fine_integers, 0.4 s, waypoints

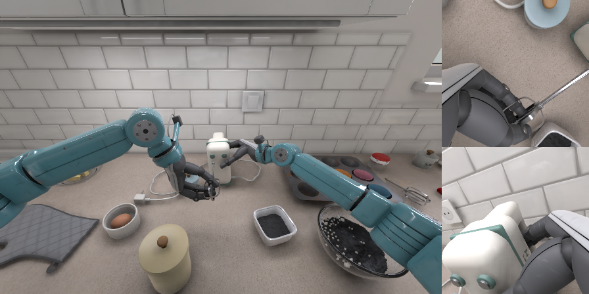R 671 -9 118, 0 88 -47, 100 0 0, 92, tips 15 -8 124, 21 99 126, 4 100 126. L 485 23 146, 6 -88 -47, 5 -46 88, 5, tips 14 -34 124, 21 -56 125, 3 -53 124. Base. Head 0 31. Camera 161 0 468, 85 0 -52, 0 -100 0
67067,-862,11756,-15543,-15617,-9418,9201,1546,-768,12421,2086,9908,12626,412,9957,12551,48453,2346,14647,20542,922,278,540,1445,-3445,12383,2064,-5632,12487,345,-5339,12422,0,0,0,16,5482

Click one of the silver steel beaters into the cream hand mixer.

66989,-610,11468,-15550,-15639,-9370,7369,1482,368,12540,2089,9558,12683,412,9457,12551,49407,2541,14559,20543,930,313,0,1597,-4701,12048,2011,-4663,12159,396,-4872,12174,13,7,3,19,5483
